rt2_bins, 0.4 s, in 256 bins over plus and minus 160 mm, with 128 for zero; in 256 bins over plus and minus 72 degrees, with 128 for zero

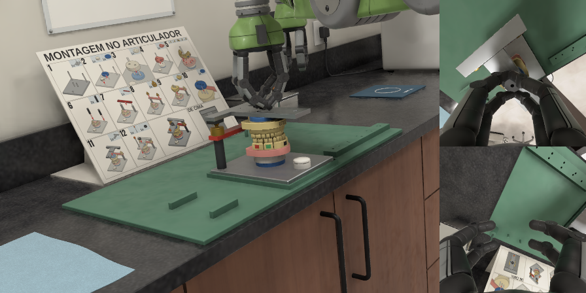R 587 -238 145, 0 0 -100, -53 85 0, 51, tips 19 -34 133, 18 33 133, -18 34 133, -18 -33 133. L 464 31 138, 0 0 -100, -59 -81 0, 0, tips 20 -1 143, 18 -8 147, -18 -2 144, -18 5 147. Base. Camera -194 808 327, 69 -68 -25, -72 -68 -13

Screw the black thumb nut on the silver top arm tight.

0 128 128 128 128 128 128 153 128 128 128 128 128 128 128 128 128 128 128 128 128 128 129 128 128 124 219 129 156 139 128 93 146 128 92 145 128 165 146 128 128 128
